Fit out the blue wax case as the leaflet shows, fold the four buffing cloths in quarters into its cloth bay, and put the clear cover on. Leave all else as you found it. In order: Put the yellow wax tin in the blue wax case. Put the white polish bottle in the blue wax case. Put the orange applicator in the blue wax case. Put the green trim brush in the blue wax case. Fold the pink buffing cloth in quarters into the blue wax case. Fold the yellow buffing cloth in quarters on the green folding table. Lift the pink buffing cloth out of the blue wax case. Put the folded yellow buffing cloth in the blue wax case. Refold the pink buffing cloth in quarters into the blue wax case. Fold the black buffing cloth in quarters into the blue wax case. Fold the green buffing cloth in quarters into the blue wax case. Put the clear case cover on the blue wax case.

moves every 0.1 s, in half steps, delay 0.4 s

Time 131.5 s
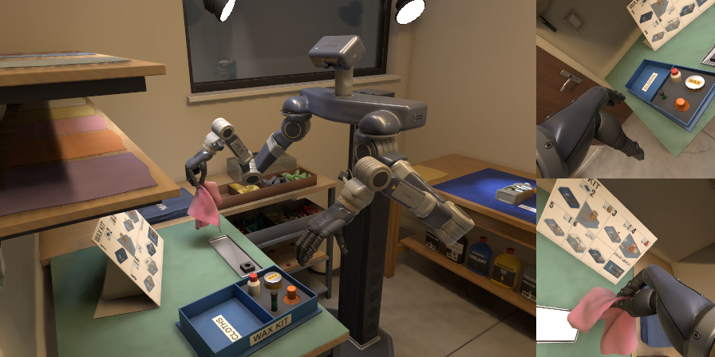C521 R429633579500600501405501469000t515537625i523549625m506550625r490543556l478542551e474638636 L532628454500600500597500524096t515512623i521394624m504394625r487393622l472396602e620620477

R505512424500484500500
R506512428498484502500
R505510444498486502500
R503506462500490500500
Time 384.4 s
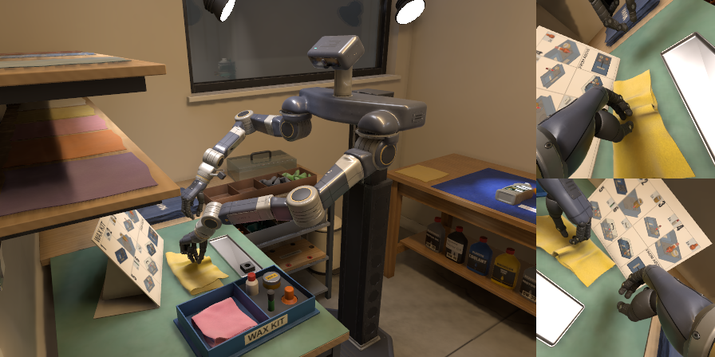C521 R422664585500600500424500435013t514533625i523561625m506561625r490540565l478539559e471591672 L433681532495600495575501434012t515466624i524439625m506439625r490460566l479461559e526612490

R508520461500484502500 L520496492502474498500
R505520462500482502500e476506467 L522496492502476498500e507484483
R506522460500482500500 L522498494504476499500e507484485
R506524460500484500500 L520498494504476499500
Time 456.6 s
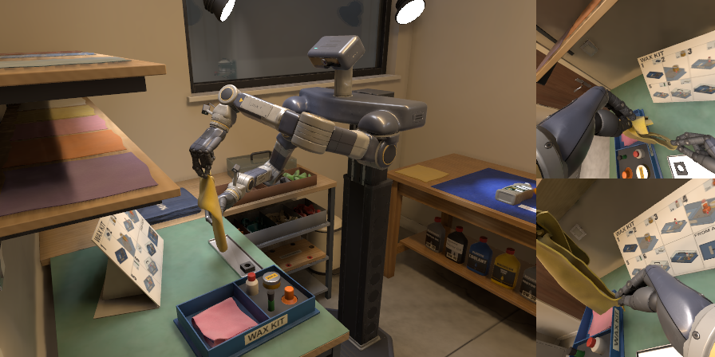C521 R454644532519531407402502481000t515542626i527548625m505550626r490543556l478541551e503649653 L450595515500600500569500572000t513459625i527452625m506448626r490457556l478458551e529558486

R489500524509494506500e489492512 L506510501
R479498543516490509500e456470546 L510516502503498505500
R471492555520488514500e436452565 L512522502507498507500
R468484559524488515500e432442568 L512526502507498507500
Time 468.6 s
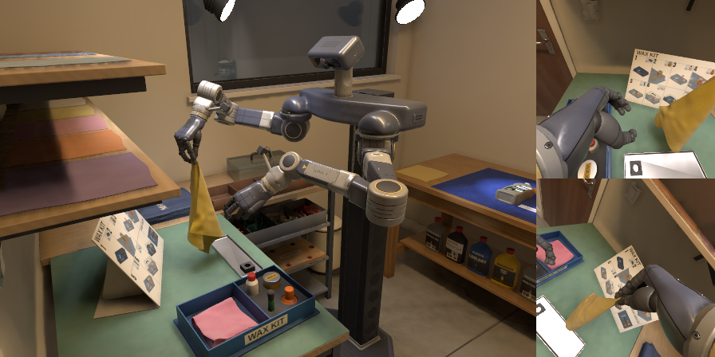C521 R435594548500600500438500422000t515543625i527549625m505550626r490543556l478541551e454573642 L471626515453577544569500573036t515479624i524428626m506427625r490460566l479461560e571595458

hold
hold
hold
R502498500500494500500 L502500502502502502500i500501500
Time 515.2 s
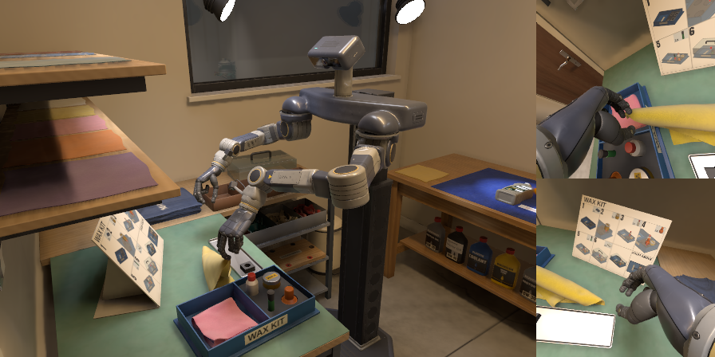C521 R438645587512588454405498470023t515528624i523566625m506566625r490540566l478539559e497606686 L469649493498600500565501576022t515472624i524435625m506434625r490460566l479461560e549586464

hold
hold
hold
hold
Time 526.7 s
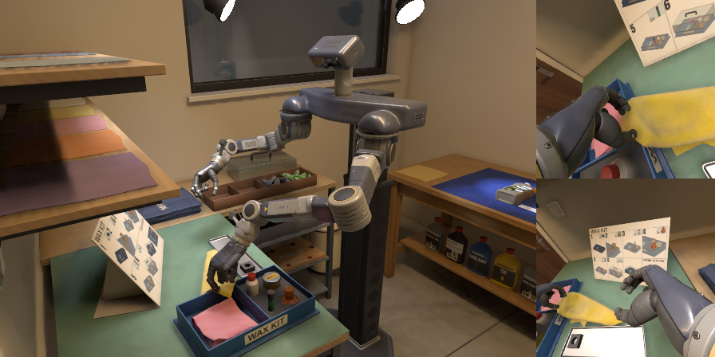C521 R438638579522565427404500472035t515521624i523572625m506572625r490540566l478539559e502617684 L463675490499600499581502558034t515478624i524429625m507430625r490460566l478461559e551603466

Lt500496500i500504500m500505500
Lt500496500i500504500m500505500
L502502500t500495500i500504500m500505500
Li500504500m500505500
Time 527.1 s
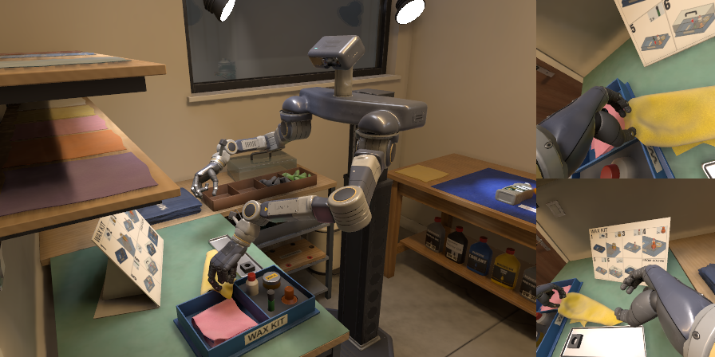C521 R438638579522565427404500472035t515521624i523572625m506572625r490540566l478539559e502617684 L463675490498600499581502558025t515474624i524433625m507435625r490460566l478461559e551603466

Lt500495500i500504500m500505500
Lt500495500i500504500m500505500
Lt500495500i500504500m500506500
Lt500495500i500504500m500506500
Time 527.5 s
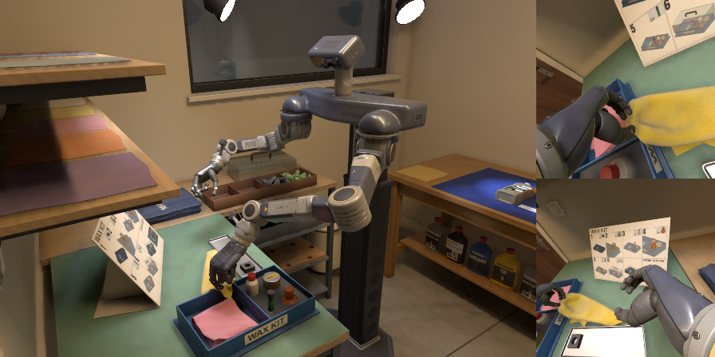C521 R438638579522565427404500472035t515521624i523572625m506572625r490540566l478539559e502617684 L463675490498600499581502558014t515469625i524438625m507442625r490460566l478461559e551603466

Lt500495500i500505500m500506500
Lt500495499i500505500m500506499
Lt500494499i500505500
Lt500494500i500505500
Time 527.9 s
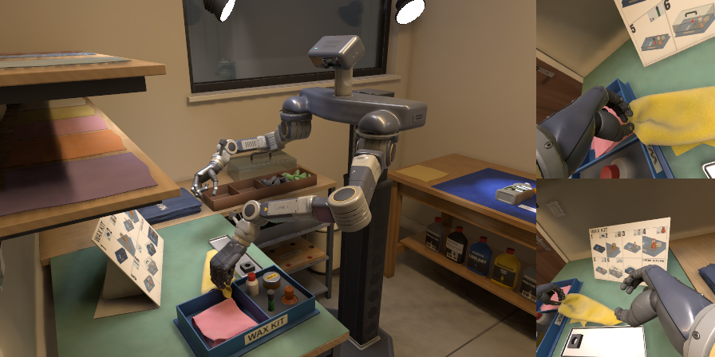C521 R438638579522565427404500472035t515521624i523572625m506572625r490540566l478539559e502617684 L463675490498600499581502558003t515464625i524443625m507448626r490460566l478461559e551603466

Li500505500
Lt499494500i499506499
Li499503499
Lt500489496i498505498m499507497r500499499l501500499
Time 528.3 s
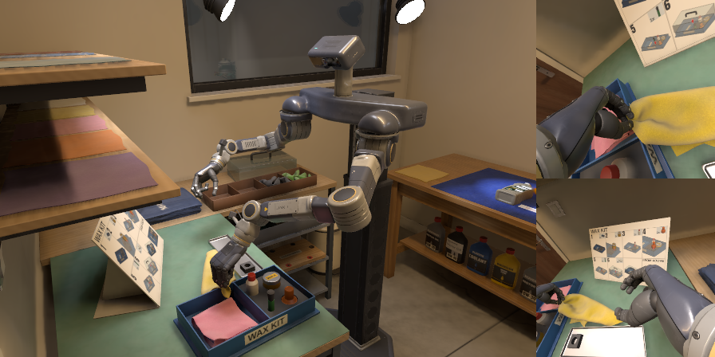C521 R438638579522565427404500472035t515521624i523572625m506572625r490540566l478539559e502617684 L463675490498600499581502558000t515459625i524448626m507452625r490460566l478461559e551603466

Lt501479492i497510496m498511495r500500497l501500497
Lt502474489i496511495m498513493
Lr500500497
Lr500500497l501499498
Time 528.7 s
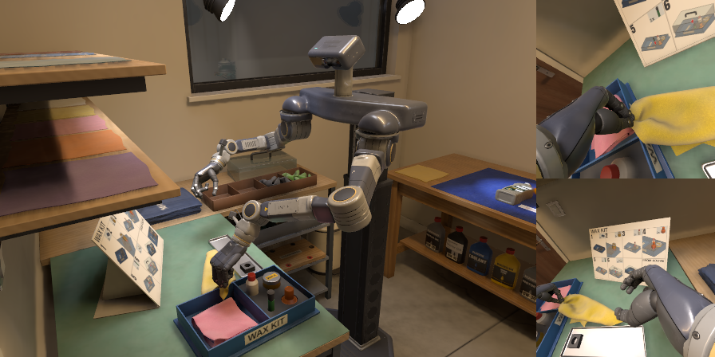C521 R438638579522565427404500472035t515521624i523572625m506572625r490540566l478539559e502617684 L463675490498600499581502558000t515458626i524452625m507451626r490460566l478461559e551603466

Ll501499498
Li498512495r500500497l501499498
Lr500499497l500500498
Ll500500498
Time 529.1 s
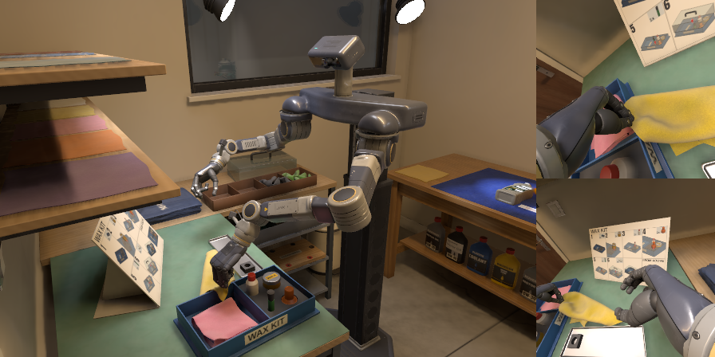C521 R438638579522565427404500472035t515521624i523572625m506572625r490540566l478539559e502617684 L463675490498600499581502558000t514456625i522451625m505453626r490460562l479461556e551603466

Lr500499497l500500498
Ll500499498
Lr500499498
Lr500499499l500499499
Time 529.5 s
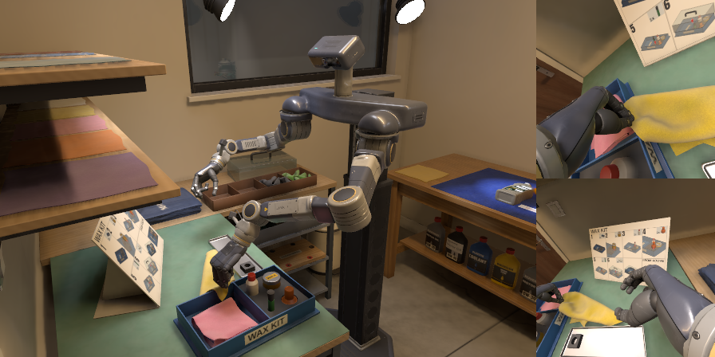C521 R438638579522565427404500472035t515521624i523572625m506572625r490540566l478539559e502617684 L463675490498600499581502558000t514456625i523452625m505453626r490459558l479460553e551603466

Lr500498499
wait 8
L502498498t503477491i497510496m500510494
L502496498t502488495i500502498m501503496r500501502l500501501
L502494500t501507499i502487502m501488499r500502506l501501503
L502490500t500517499i502481501m500478502r500501506l501502507
L502486500i501481500m500484501r500501504
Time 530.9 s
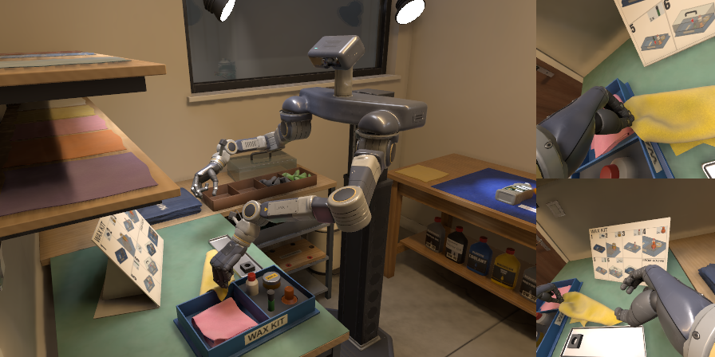C521 R438638579522565427404500472035t515521624i523572625m506572625r490540566l478539559e502617684 L463675490498600499581502558000t514456625i523452625m505453626r490457556l478459551e551603466

L502486500t500514500m500488500r500500502
L502490500t500507500i500494499r500500502l500500502
Lt500503500l500500502
Lr500500502
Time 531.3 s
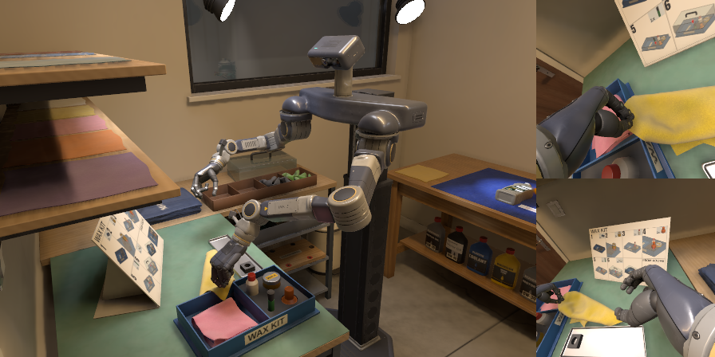C521 R438638579522565427404500472035t515521624i523572625m506572625r490540566l478539559e502617684 L463673490499600499581502558018t515469624i524437627m507435627r490459562l479461557e551602466

hold
Lr500501501
R504500499 L502498500r500501501
R505508493506502501500 L502488500
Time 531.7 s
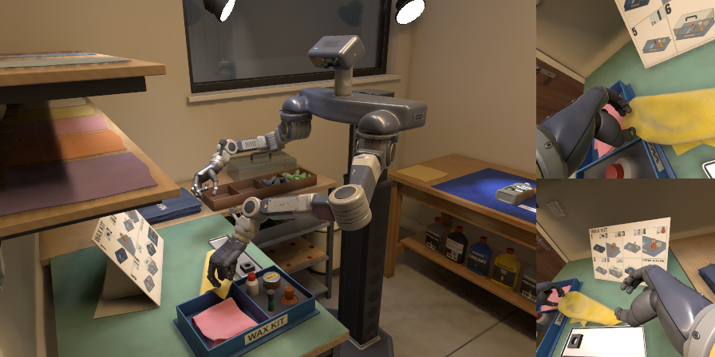C521 R438638579522565427404500472035t515521624i523572625m506572625r490540566l478539559e502617684 L463672490498600499581502558030t515476624i524431626m507430625r490459564l479461559e551602466

R505516487514502503500 L502478500
R507524477523502507500e453472493 L504470499
R508530471529502508500 L504466499
R508532469531502508500 L504462501e501474494
R506532469531504508500 L504458501502498502500e501472494
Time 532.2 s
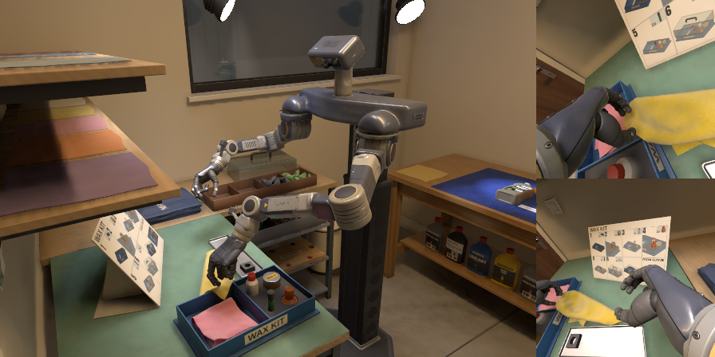C521 R438640578521568430404501472035t515521624i523572625m506572625r490540566l478539559e500616684 L463670490498600499581502558030t515476624i524431626m507430625r490460565l479461560e551601465

R506532469531504508500 L507456504504496503500
R508534469531504508500 L511458506507496505500
R508534469531504508500 L516462509511494508500
R508534469531502508500 L520466510514492513500
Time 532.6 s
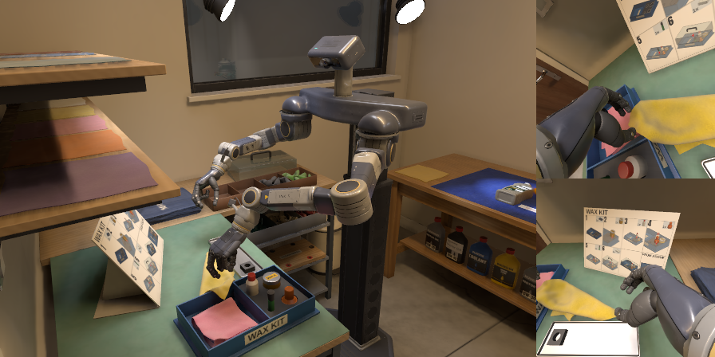C521 R439648572515583447403501474035t515521624i523572625m506572625r490540566l478539559e488613679 L463662490498600499581502559030t515476624i524431626m507430625r490460566l479461560e552596464

R506534469529502508500 L522468512516490513500
R508532469529502508500e441494427 L522468512516490513500
R508534469531504508500e441490419 L522470514516490513500
R506536469531504508500 L522470514516490513500
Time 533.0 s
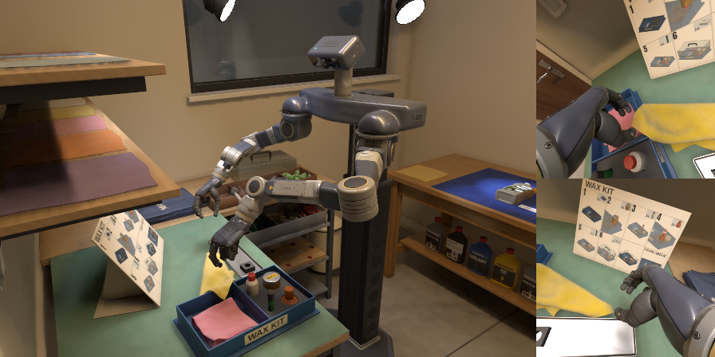C521 R440657565508595469403501477035t515521624i523572625m506572625r490540566l478539559e474615667 L466653493490599508577503563030t515476624i524431626m507430625r490460566l479461560e557595462

R506540469529502508500 L524472515516490513500e532510494
R506544469523502507500 L524470515516490513500e529508496
R507550473513502505500 L523470517516490513500e529510496
R506554479 L521472516516490513500
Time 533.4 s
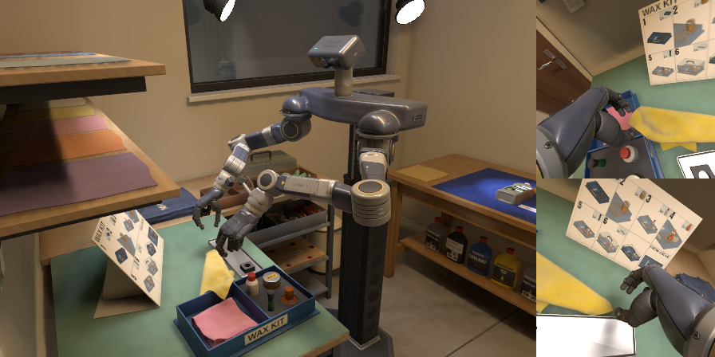C521 R441664560503599489402501480035t515521624i523572625m506572625r490540566l478539559e463614650 L470647496480597517572503569030t515476624i524431626m507430625r490460566l479461560e564597460

R503554482 L520474514514490513500
R503550486 L518476514512492511500
R502540492e504512489 L514480511511494508500
R500528498 L511486508507496505500
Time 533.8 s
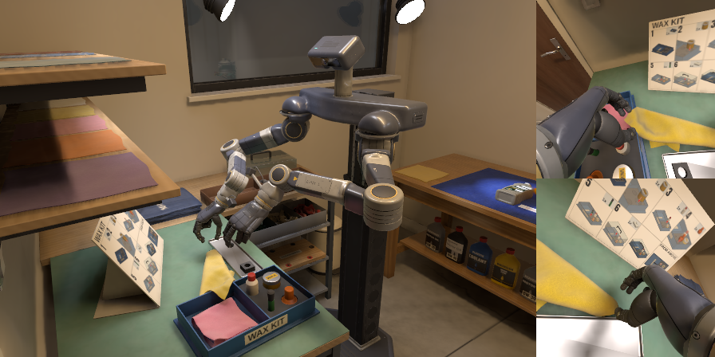C521 R441675554500600500402500481035t515521624i523572625m506572625r490540566l478539559e459617638 L474640499469591526567501575030t515476624i524431626m507430625r490460566l479461560e571599459

R502514502 L507492505504498503500
hold
L502500500
hold
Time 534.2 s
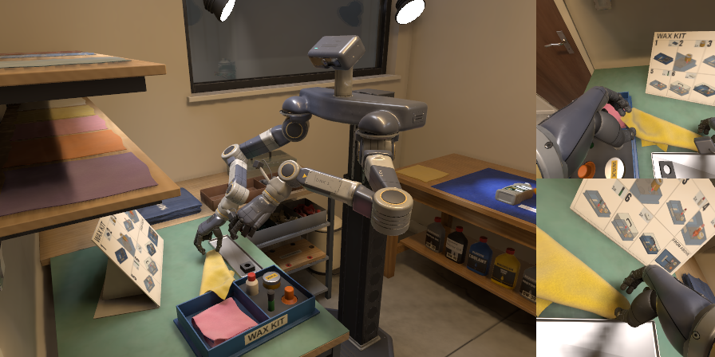C521 R441684552500600500402500481035t515521624i523572625m506572625r490540566l478539559e461621635 L476636501461587531563500578030t515476624i524431626m507430625r490460566l479461560e575602459

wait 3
L500498502
hold
L502500502
hold
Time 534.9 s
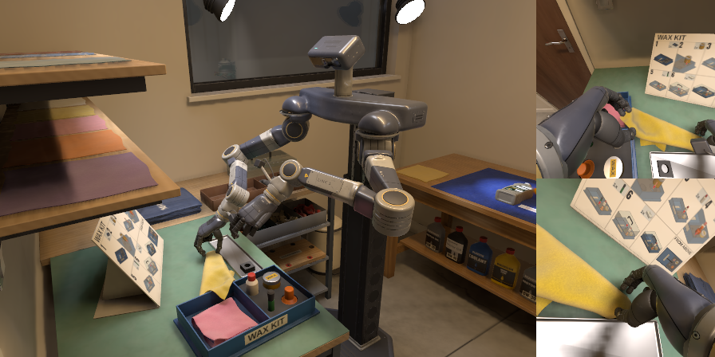C521 R441685552500600500402500481035t515521624i523572625m506572625r490540566l478539559e461621635 L477636501461587532562499578030t515476624i524431626m507430625r490460566l479461560e576602459

hold
R502502500
R500506500
R502510500
R502510500
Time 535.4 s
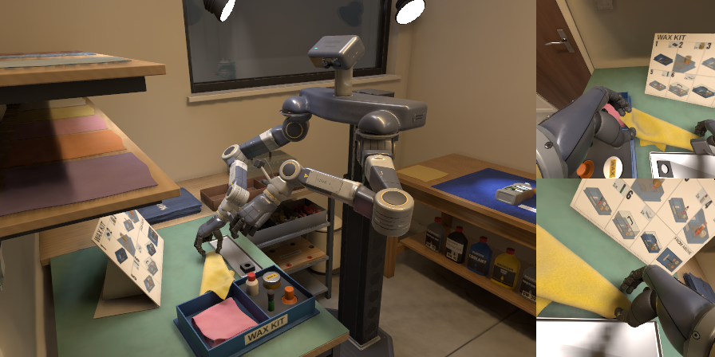C521 R441685552500600500402500481035t515521624i523572625m506572625r490540566l478539559e461621635 L476636502461587532563499578030t515476624i524431626m507430625r490460566l479461560e575602459

R502510500
R502510502
R502506502
R502502502500500500500
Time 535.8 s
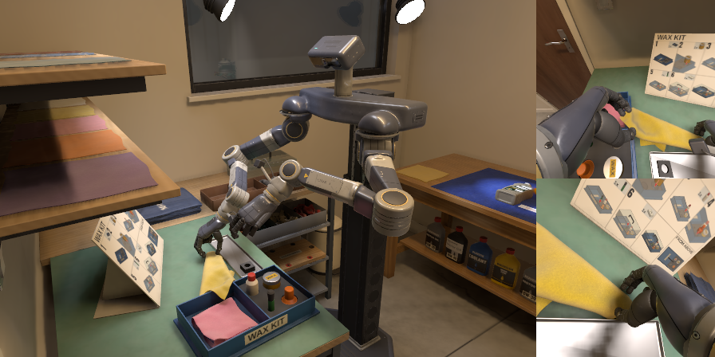C521 R441687552500600500402500481035t515521624i523572625m506572625r490540566l478539559e461622635 L476636502461587532563499578030t515476624i524431626m507430625r490460566l479461560e575602459

hold
hold
R500498500
hold
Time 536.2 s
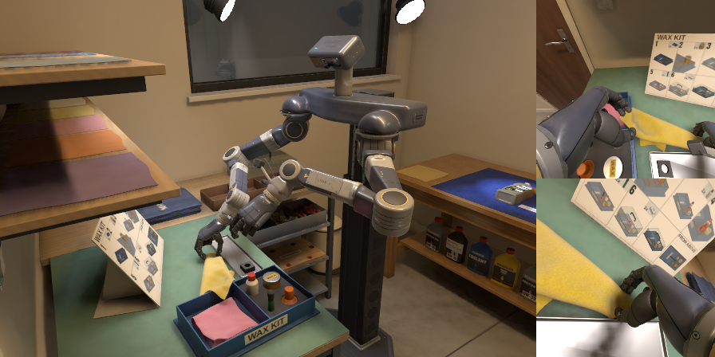C521 R441689552500600500402500480035t515521624i523572625m506572625r490540566l478539559e462623635 L476636502461587532563499578030t515476624i524431626m507430625r490460566l479461560e575602459

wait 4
R502500500
R500502500
hold
R502502502
hold
R502500500
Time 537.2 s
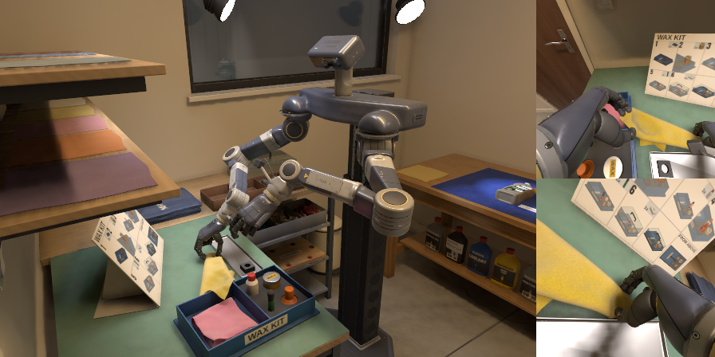C521 R441689552500600500402500481035t515521624i523572625m506572625r490540566l478539559e462623635 L476636502461587532563499578030t515476624i524431626m507430625r490460566l479461560e575602459

hold
hold
Rt500505500i500496500m500496500
Rt500506500
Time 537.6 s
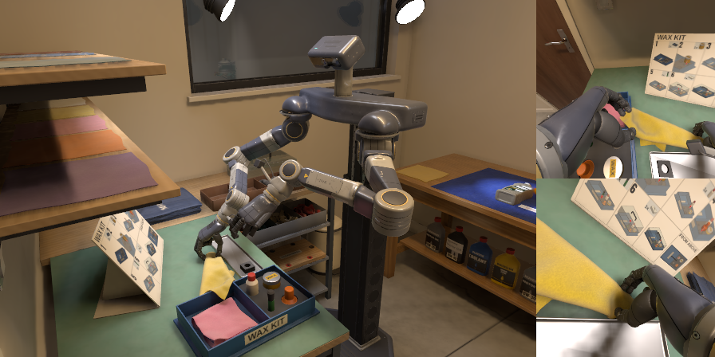C521 R441689552500600500402500480035t515521624i523572625m506572625r490540566l478539559e462623635 L476636502461587532563499578030t515476624i524431626m507430625r490460566l479461560e575602459

Ri500496500m500495500
Rt500505500i500496500m500495500
Rt500504500i500496500m500495500
Rt500504500i500496500m500495500
Rt500504500i500495500m500495500
Rt500504500i500495500m500495500
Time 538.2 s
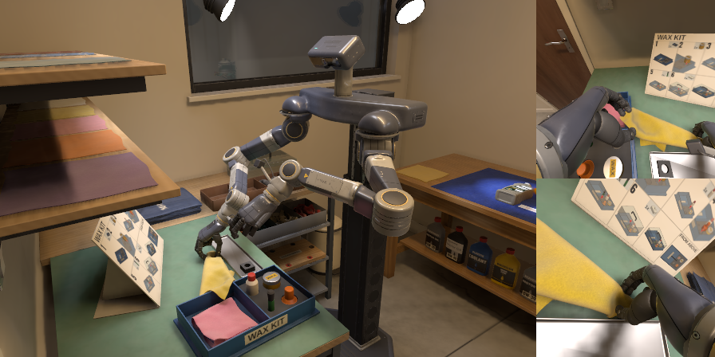C521 R441689552500600500402500481026t515527624i523568625m506567625r490540566l478539559e462623635 L476636502461587532563499578030t515476624i524431626m507430625r490460566l479461560e575602459

Rt500504500i500495500m500495500
Rt500504500i500495500m500495500
Rt500504500i500495500m500495500
Rt500505500i500495500m500495500
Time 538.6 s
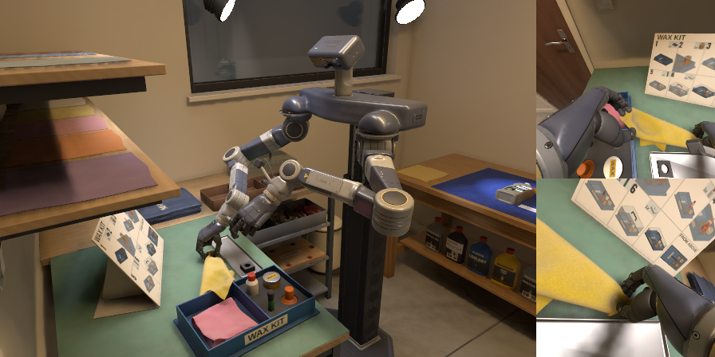C521 R441689552500600500402500480015t515532624i523562625m506561625r490540566l478539559e462623635 L476636502461587532563499578030t515476624i524431626m507430625r490460566l479461560e575602459

Rt500505500i500495500m500495500
Rt500506500i500494500m500495500
Rt500507499i500493499m500494499
Rt500509499i500492498m500493499
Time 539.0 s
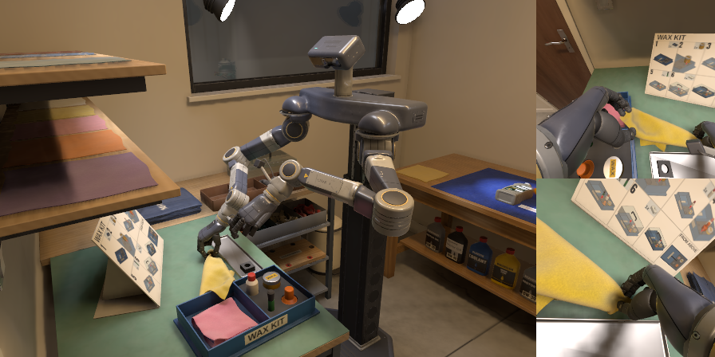C521 R441689552500600500402500480005t515536625i523556626m506555626r490540566l478539559e462623635 L476636502461587532563499578030t515476624i524431626m507430625r490460566l479461560e575602459

Rt500510497i499494498m500495497
Rt501519494i497491497m499491495r500501498l501500498
Rt502527489i495488495m499487492r500500497
Rt503529489i496487495m499486493l501500497
